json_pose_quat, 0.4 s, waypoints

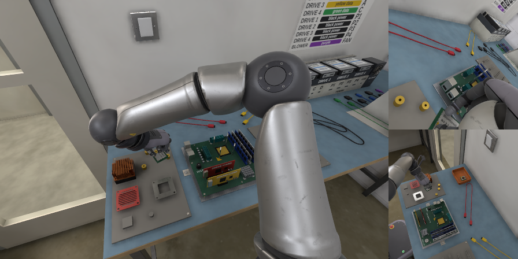R 471 -121 81, 14 1 -99, 9 -100 0, 8, tips 13 25 104, 13 53 105, 6 37 54, -9 36 48. Base. Head -30 42. Camera 123 -42 475, 64 -37 -67, -50 -87 0
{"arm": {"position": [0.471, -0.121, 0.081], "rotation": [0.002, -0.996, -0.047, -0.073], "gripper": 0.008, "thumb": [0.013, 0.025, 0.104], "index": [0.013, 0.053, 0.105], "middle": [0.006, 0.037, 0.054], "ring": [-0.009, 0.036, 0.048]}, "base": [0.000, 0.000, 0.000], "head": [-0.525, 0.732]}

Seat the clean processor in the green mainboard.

{"arm": {"position": [0.462, -0.165, 0.095], "rotation": [0.001, -0.980, -0.192, -0.058], "gripper": 0.000, "thumb": [0.014, 0.031, 0.102], "index": [0.014, 0.047, 0.103], "middle": [0.006, 0.038, 0.055]}, "head": [-0.527, 0.732]}
